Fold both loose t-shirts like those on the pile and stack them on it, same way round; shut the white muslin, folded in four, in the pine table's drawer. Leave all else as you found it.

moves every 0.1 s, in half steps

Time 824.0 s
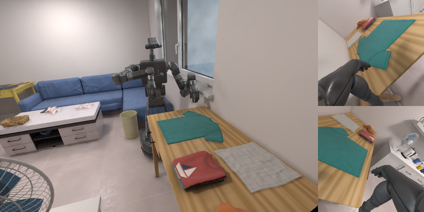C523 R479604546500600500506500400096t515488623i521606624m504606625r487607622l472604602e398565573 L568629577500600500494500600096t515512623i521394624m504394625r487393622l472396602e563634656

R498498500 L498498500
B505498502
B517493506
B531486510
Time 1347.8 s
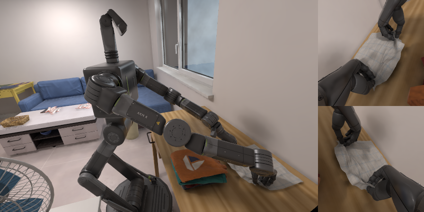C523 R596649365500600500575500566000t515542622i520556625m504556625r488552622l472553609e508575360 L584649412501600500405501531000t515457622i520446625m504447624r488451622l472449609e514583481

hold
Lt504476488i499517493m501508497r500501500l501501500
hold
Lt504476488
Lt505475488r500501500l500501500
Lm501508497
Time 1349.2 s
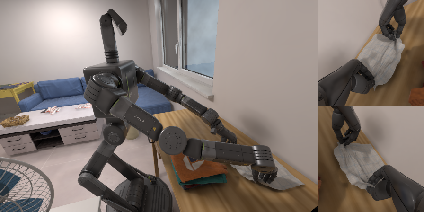C523 R596644365501600501576499565000t516542622i520556625m504556625r487551622l472553609e504580356 L584644412501600500404501530000t514457623i517446625m504448625r488453622l472451609e516580484

R498478502 L498480500
R498478502 L498480500
R496480503500502500500 L498480502498498498500
R496482503 L498482502
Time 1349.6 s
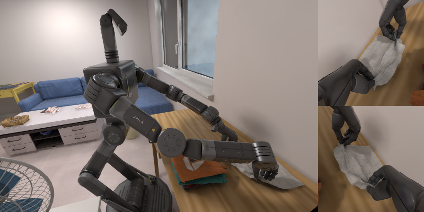C523 R596640365501600501576499565000t516542622i520556625m504556625r487551622l472553609e503580354 L584640412502600499404502529000t514457623i517446625m504448625r488453622l472451609e517579485

R498482502 L496484503
R498486502 L498486502
R498490502
hold
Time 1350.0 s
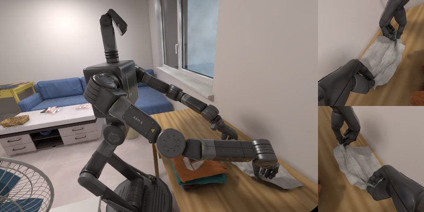C523 R596638365501600501576499565000t516542622i520556625m504556625r487551622l472553609e502580353 L584638412502600499404502529000t514457623i517446625m504448625r488453622l472451609e517578486

hold
R501486504502500498500 L501488504
R505476505 L505478505500500498500
R509468507501502496500 L509470507499498496500
R509464509503502495500 L509468507499498496500
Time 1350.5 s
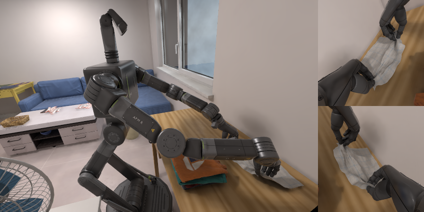C523 R597635366502600502577497564000t516542622i520556625m504556625r487551622l472553609e503580353 L586635412503600499404503528000t514457623i517446625m504448625r488453622l472451609e518577487

R509462509 L509466509497498496500
R509460509504502497500 L509464509497500496500
R510458511503502495500 L512462510499500494500
R508456511503502495500 L510460513499500494500
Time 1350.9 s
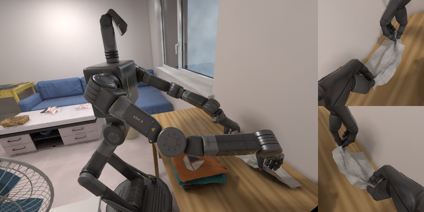C523 R600628367505600504577493563000t516542622i520556625m504556625r487551622l472553609e503578352 L588628414506600498404506528000t514457623i517446625m504448625r488453622l472451609e519575489

R506454511503502495500 L508458513499498494500
R506452511503502495500 L508456513e510480515
R504452512503502495500e500490488 L508454513497500494500e511478516
R502450512503504495500 L506454511497500494500
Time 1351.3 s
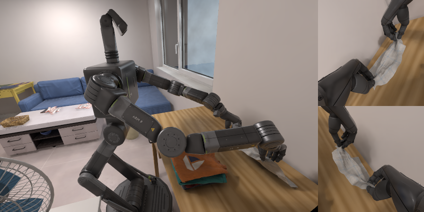C523 R601619369508599507578489562000t516542622i520556625m504556625r487551622l472553609e503577350 L591620416510599497404510527000t514458623i517446625m504448625r488453622l472451609e521572492

R500448512503504495500 L502452512499500494500
R496448513503504495500 L498450514499500494500
R494444511503504493500 L496448513497500494500
R490442514505504493500 L494448515497500494500
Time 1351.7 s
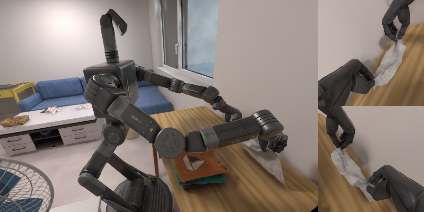C523 R601608371512599509579485559000t516542622i520556625m504556625r487551622l472553609e502577347 L591610418514599496405514527000t514458623i517446625m504448625r488453622l472451609e522569497

R488440516505504495500l500499500 L492444513499502494500
R486438516505504495500 L493442517499502494500
R482436517503504495500 L491440518497502494500
R481438519503504493500 L489442520497502494500e506476527
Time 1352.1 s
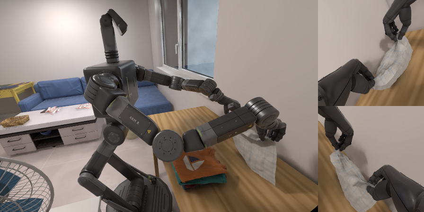C523 R599596374516598512580480556000t516542622i520556625m504556625r487551622l472552609e500577344 L590599421518598494406519528000t514458623i517446625m504448625r488453622l472451609e523566502

R479438520503504493500 L489440520499502492500
R477442520503506495500 L489440522499502492500
R475444522503506495500 L487444520497502494500
R475450522505506495500 L485448523497504494500
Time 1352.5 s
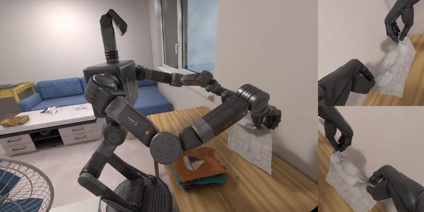C523 R595584378520597513582476553000t516542622i520556625m504556625r487551622l472552609e499577342 L588587425523597493407524529000t514458623i517446625m504448625r488453622l472451609e524562508

R475458522503504495500 L486454525499504494500
R474462525503506495500 L486456527499504494500
R472466527503506495500 L484460527497504496500
R470470525503506495500 L482466527497504496500
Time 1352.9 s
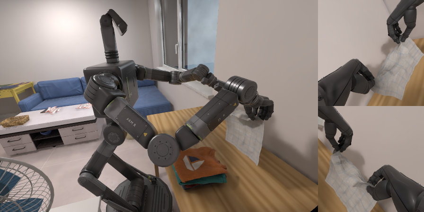C523 R590577383524596515583471548000t516542622i520556625m504556625r487551622l472552609e497578341 L586579429526596491409528531000t514458623i517446625m504448625r488453622l472451609e523559514

R468472525501506496500 L480470528499504496500
R464472528501506496500 L476470528499504494500e492488536
R462474528501506496500 L474472528497504494500e490488538
R460476529502506498500 L473476531497504496500
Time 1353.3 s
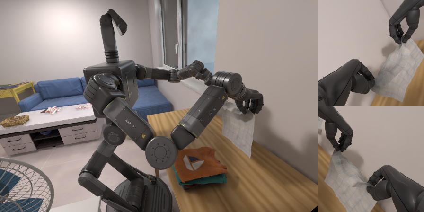C523 R584572388528595515584468545000t516542622i520556625m504556625r487551622l472552609e495580340 L581573435529595489411531533000t514458623i517446625m504448625r488453622l472451609e521557521

R458478529502506498500 L469476531497506496500
R458480529502506498500t503524488 L469478531499506496500
R458482529501506496500 L467480532499506496500
R458484529502506498500 L467482532500506498500
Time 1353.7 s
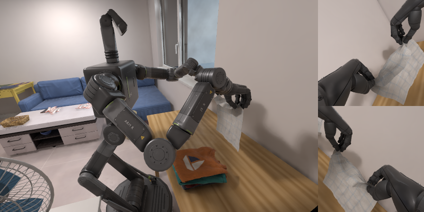C523 R576568394531594514585466540000t516542622i520556625m504556625r487551622l472552609e494581340 L575569441532594487413534536000t514458623i517446625m504448625r488453622l472451609e518556529

R458486529502506498500 L467484532498506498500
R458486527502506498500 L466486530498506498500
R460490527500506498500 L466488528500506498500
R461492524500506498500 L468490527500506498500
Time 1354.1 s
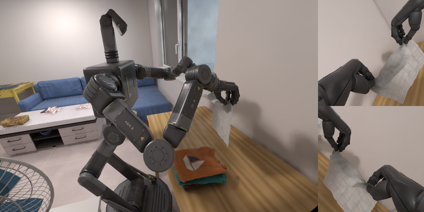C523 R567566399533593514586464536000t516542622i520556625m504556625r487551622l472552609e493583341 L569566447532593485415536539000t514458623i517446625m504448625r488453622l472451609e514556537

R463494524 L470490527500506498500
R463494522502504500500 L472492525500506498500
R467496522502504500500 L473494523500504498500
R470496517500504498500 L477496520500504498500
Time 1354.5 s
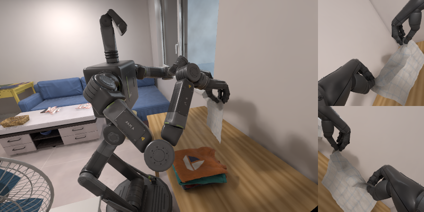C523 R561565404534593514587463533000t516542622i520556625m504556625r487551622l472552609e493585343 L563565452533593483417537542000t514458623i517446625m504448625r488453622l472451609e509556543

R482496511 L484496511
hold
L498498500
hold
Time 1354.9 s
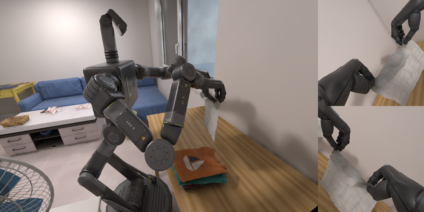C523 R558565405535593513587463532000t516542622i520556625m504556625r487551622l472552609e494585343 L562565454533593483418538543000t514458623i517446625m504448625r488453622l472451609e507556545

R498498498
hold
R496498499
L498496498
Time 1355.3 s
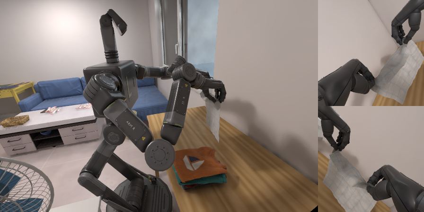C523 R558565405535593513587463532000t516542622i520556625m504556625r487551622l472552609e493585343 L562565454533593483418538543000t514458623i517446625m504448625r488453622l472451609e507556545

R495498497
hold
R498498498
hold
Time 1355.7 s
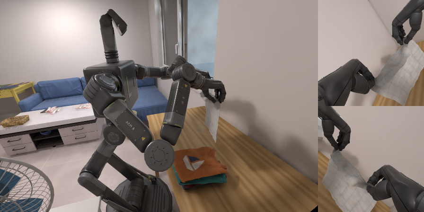C523 R558565405535593513587463532000t516542622i520556625m504556625r487551622l472552609e493585343 L562565453533593483418538543000t514458623i517446625m504448625r488453622l472451609e507556545

hold
hold
hold
hold
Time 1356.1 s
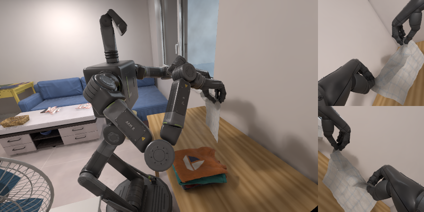C523 R558565405535593513587463532000t516542622i520556625m504556625r487551622l472552609e493585343 L562565453533593483418538543000t514458623i517446625m504448625r488453622l472451609e507556545

hold
hold
hold
hold
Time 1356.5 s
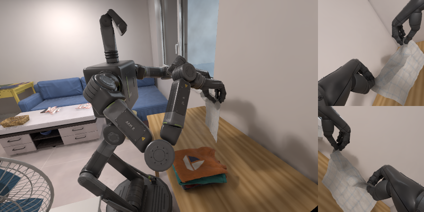C523 R558565405535593513587463532000t516542622i520556625m504556625r487551622l472552609e493585343 L562565453533593483418538543000t514458623i517446625m504448625r488453622l472451609e507556545

hold
hold
hold
B494503504
B484507511
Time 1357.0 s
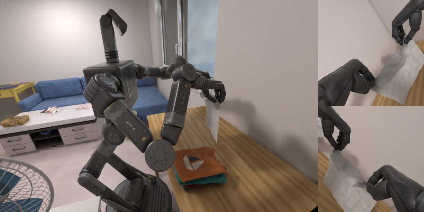C523 R558565406535593513587463533000t516542622i520556625m504556625r487551622l472552609e493585344 L561565455533593483418537543000t514458623i517446625m504448625r488453622l472451609e506556546

B473512518
L487492508498500498500 B463517525
B454521531
B448523535
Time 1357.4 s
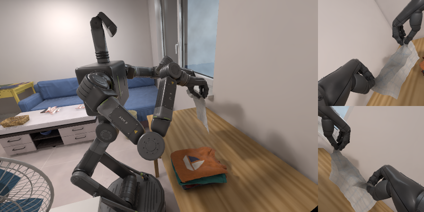C523 R542564425534593516584463540000t516542622i520556625m504556625r487551622l472552609e485585355 L541564474535592485415538536000t514458623i517446625m504448625r488453622l472451609e483555559

B443524538
B441525540
B442525540
L501500496t504474487 B443524539
